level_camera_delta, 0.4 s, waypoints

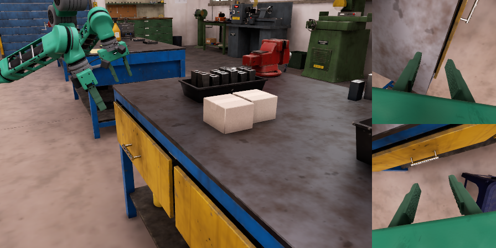R -300 310 998, 32 94 15, 43 -1 -90, 60. L -264 265 1242, 27 95 14, -85 30 -43, 50. Base. Camera 603, 0 36 93, 100 1 0

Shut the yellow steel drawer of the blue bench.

R498492500500500501499 L500500500500500499500 B500500500
